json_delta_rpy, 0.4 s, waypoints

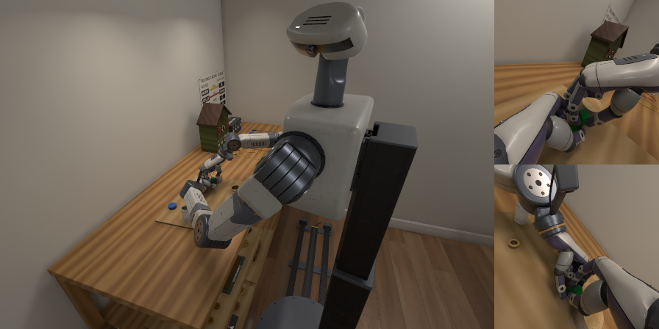R 572 -159 60, 1 1 -100, 82 57 1, 11, tips 16 35 124, 24 58 124, 6 64 125, -10 43 56, -22 42 51. L 574 -158 29, -30 -77 -57, -94 35 1, 5, tips 17 -33 123, 16 -62 124, 7 -45 62, -10 -43 56, -22 -42 51. Base. Camera -70 616 711, 43 -75 -50, -87 -49 -1

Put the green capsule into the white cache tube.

{"right": {"position": {"x": -2.4, "y": 20.0, "z": 48.7}, "rotation": {"roll": -0.3, "pitch": 0.3, "yaw": -0.6}, "grip": 0.00, "thumb": {"thumb_x": 1.8, "thumb_y": 18.9, "thumb_z": -7.2}, "index": {"index_x": -1.8, "index_y": -6.0, "index_z": -1.9}, "middle": {"middle_x": -0.7, "middle_y": -14.0, "middle_z": -6.0}, "ring": {"ring_x": -0.2, "ring_y": -0.5, "ring_z": -0.5}, "little": {"little_x": 0.0, "little_y": 0.0, "little_z": -1.0}}, "left": {"position": {"x": 6.7, "y": 45.2, "z": 35.8}, "rotation": {"roll": -0.5, "pitch": -0.3, "yaw": 4.4}, "grip": 0.33, "thumb": {"thumb_x": -1.5, "thumb_y": 18.2, "thumb_z": 1.0}, "index": {"index_x": -0.6, "index_y": -17.9, "index_z": 1.0}, "middle": {"middle_x": 0.0, "middle_y": 1.0, "middle_z": 6.0}, "ring": {"ring_x": 0.0, "ring_y": 3.3, "ring_z": 5.5}, "little": {"little_x": 0.9, "little_y": 2.3, "little_z": 5.4}}, "base": {"forward": 0.0, "left": 0.1, "turn_left": 0.0}}
